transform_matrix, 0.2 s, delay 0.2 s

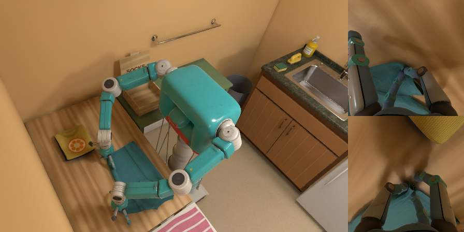R 480 -161 13, 0 1 -100, -100 2 0, 1, tips 0 -3 120, 31 0 123, 0 12 122, -97 0 107. L 564 150 13, 0 1 -100, 100 0 0, 0, tips 0 3 121, 97 0 108, 0 -10 122, -99 0 106. Base. Camera 783 604 1374, -47 -46 -76, -80 59 14
right matrix: -0.019 -1.000 -0.004 0.480 -1.000 0.019 0.011 -0.161 -0.011 0.004 -1.000 0.013; gripper: 0.001; thumb: 0.000 -0.003 0.120; index: 0.031 0.000 0.123; middle: 0.000 0.012 0.122; ring: -0.097 0.000 0.107
left matrix: -0.003 1.000 0.000 0.564 1.000 0.003 0.008 0.150 0.008 0.000 -1.000 0.013; gripper: 0.000; thumb: 0.000 0.003 0.121; index: 0.097 0.000 0.108; middle: 0.000 -0.010 0.122; ring: -0.099 0.000 0.106
base: 0.000 0.000 0.000

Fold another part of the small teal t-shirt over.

right matrix: -0.019 -1.000 -0.003 0.479 -1.000 0.019 0.010 -0.161 -0.010 0.003 -1.000 0.013; gripper: 0.000; thumb: 0.000 0.001 0.118; middle: 0.000 0.000 0.117
left matrix: -0.004 1.000 0.000 0.562 1.000 0.004 0.008 0.150 0.008 0.000 -1.000 0.016; thumb: 0.000 -0.002 0.117; middle: 0.000 0.002 0.116; ring: -0.097 0.000 0.107
